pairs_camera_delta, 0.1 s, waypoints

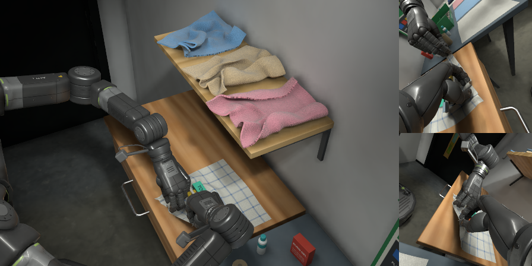R -8 223 1122, -10 55 83, -41 -78 47, 0, tips 17 40 125, 24 52 125, 8 49 126, -10 43 56, -22 42 51. L -80 195 1229, 0 73 68, -58 -55 60, 15, tips 15 -34 123, 24 -66 125, 6 -63 124, -10 -40 65, -21 -39 59. Base. Camera 1771, -1 -73 -68

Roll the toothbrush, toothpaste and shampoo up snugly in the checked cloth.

R: position x=+0 y=+0 z=+0 rotation rx=-0.5 ry=-0.1 rz=-0.3 thumb thumb_x=+1 thumb_y=+23 thumb_z=-10 index index_x=-2 index_y=-9 index_z=-3 middle middle_x=-3 middle_y=-13 middle_z=-7 ring ring_x=+0 ring_y=+0 ring_z=+0 little little_x=+1 little_y=-1 little_z=+1 | L: position x=+1 y=+3 z=+2 rotation rx=+0.5 ry=-0.2 rz=+0.3 grip=-15 thumb thumb_x=+2 thumb_y=-17 thumb_z=-5 index index_x=-2 index_y=+12 index_z=-3 middle middle_x=+0 middle_y=+9 middle_z=-3 ring ring_x=+0 ring_y=+0 ring_z=-4 little little_x=+1 little_y=+0 little_z=-4 | base forward=+0 left=+0 turn_left=+0.0
